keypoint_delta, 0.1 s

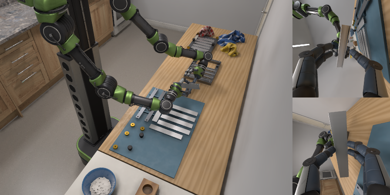R 257 889 1027, 71 28 65, 10 87 -49, 27, tips 0 -22 145, 12 22 146, -12 22 146. L 277 917 1132, -71 -8 -70, 22 92 -32, 42, tips 0 30 146, 12 -29 147, -12 -29 147. Base. Camera 1904, 0 69 72, 100 0 0

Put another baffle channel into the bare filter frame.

R506504520504490495505466513t500515495i500487496m500487496 L491508475492470504501481512t500499500i500500500m500500500 B500500500
